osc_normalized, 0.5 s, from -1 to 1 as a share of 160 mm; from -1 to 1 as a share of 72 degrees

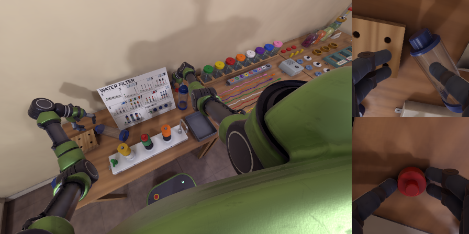R 740 -370 20, 0 0 -100, -86 -51 0, 35, tips 0 -25 145, 12 27 146, -12 27 146. L 643 269 128, -2 0 -100, 15 -99 0, 46, tips 0 32 145, 12 -31 147, -12 -31 147. Base. Camera 96 -31 831, 45 -23 -87, -45 -89 0

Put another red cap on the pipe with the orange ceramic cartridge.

[0.003, 0.001, 0.009, 0.000, 0.000, 0.000, 0.76, 0.000, 0.052, -0.016, 0.000, -0.041, -0.011, 0.000, -0.039, -0.010, 0.146, 0.183, -0.088, 0.003, -0.009, -0.020, 0.27, 0.000, 0.000, 0.000, 0.000, 0.000, 0.000, 0.000, 0.000, 0.000, 0.000, 0.000, 0.000]
